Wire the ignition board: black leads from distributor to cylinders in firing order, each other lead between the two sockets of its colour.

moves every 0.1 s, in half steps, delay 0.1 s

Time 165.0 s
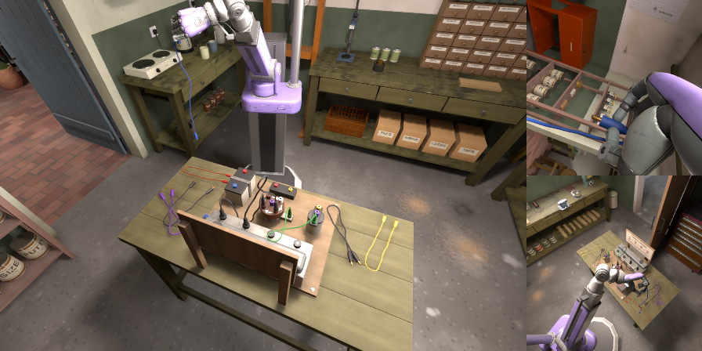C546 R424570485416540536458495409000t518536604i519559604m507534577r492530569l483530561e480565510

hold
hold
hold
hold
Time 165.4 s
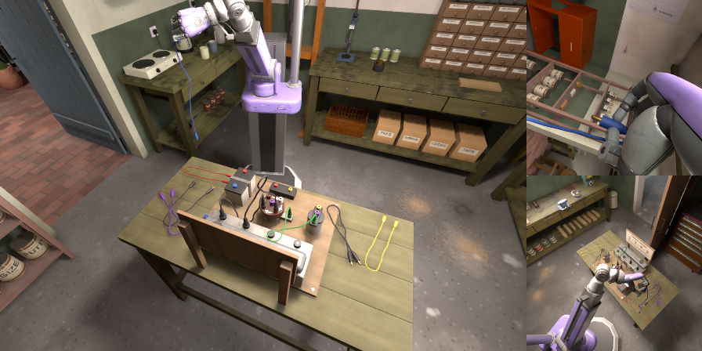C546 R424570485416540536458495409000t518536604i519559604m507534577r492530569l483530561e480565510

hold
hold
R492486495502502499500
R477474485505506496500
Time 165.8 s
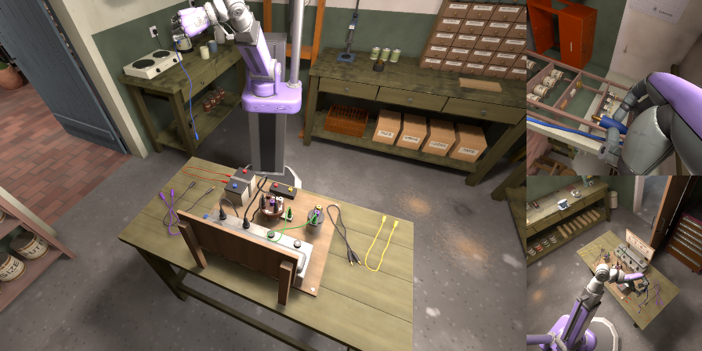C546 R424570485416540536458495409000t518536604i519559604m507534577r492530569l483530561e480565510

R451480465511512494500
R427494446516518490500
R420512438517520489500t501502499m500500499r500500499
R422530437517518489500t501503498m500499498r500500497l501501500
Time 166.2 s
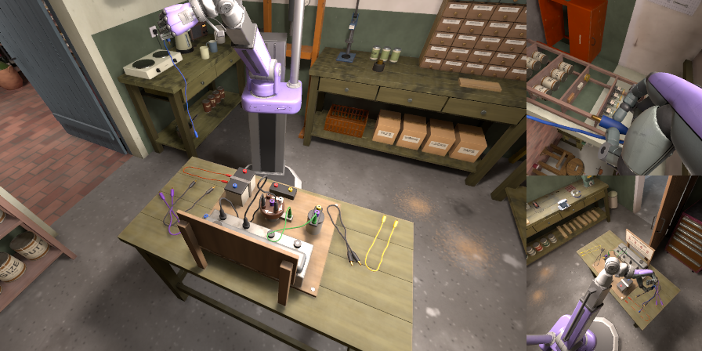C546 R414566478421541547451504413000t518536604i519559604m507534577r492530569l483530561e472558498

R438558446512514491500i501495497m500499497r500500496l501501498
R458580456509508495500t500504497i501494496m500499496
R476594468506504498500t500505497i501493496m500500496r500500496l501500498
R489600476504500499500
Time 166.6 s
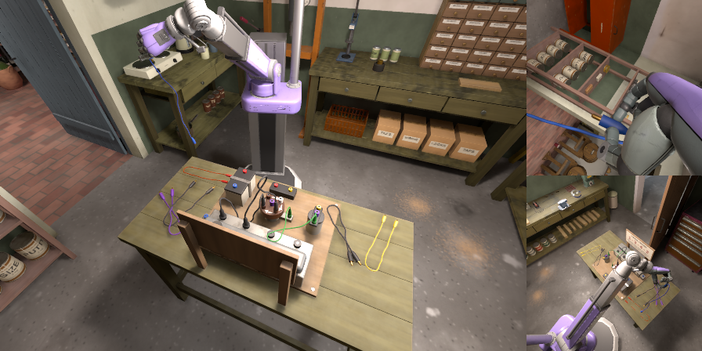C546 R401578467430540559442516420000t519536604i519559604m507533573r492530566l483531559e459564479

R501602480m500500498l500500499
R512602481501498497500
R524598478
R537592478
